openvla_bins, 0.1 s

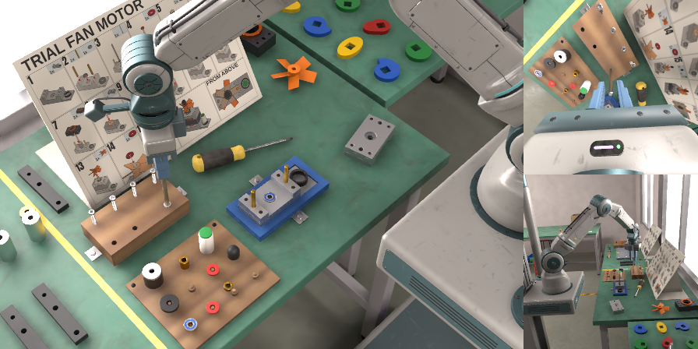R -165 -15 1246, -1 62 78, -23 -76 60, 21. Base. Camera 1117, 0 -62 -78

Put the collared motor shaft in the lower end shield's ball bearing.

128 130 131 128 128 128 49 128 128 128
